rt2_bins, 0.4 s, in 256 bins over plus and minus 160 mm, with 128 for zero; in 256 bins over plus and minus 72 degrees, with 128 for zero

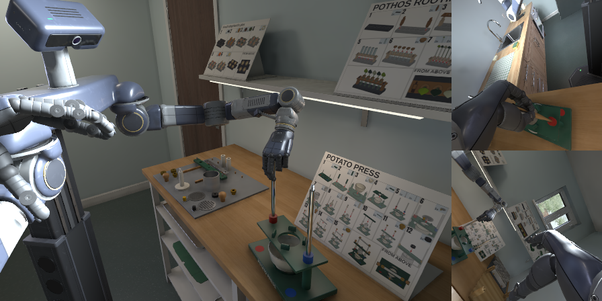R 320 -358 539, 67 23 -71, 36 73 58, 96, tips 15 -12 123, 21 106 124, 4 106 125, -13 107 122, -28 104 102. L 546 154 283, 0 -1 -100, 35 94 -1, 0, tips 19 -39 123, 23 -49 123, 6 -57 126, -10 -43 56, -22 -42 51. Base. Camera 568 -630 675, -19 91 -37, 98 18 -6

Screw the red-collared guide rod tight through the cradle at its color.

0 128 128 128 128 128 128 0 128 128 128 128 128 128 128 128 128 128 128 128 128 128 128 128 128 128 129 128 192 255 134 144 135 129 122 130 129 118 133 128 128 128 128 128 128 128 128 128
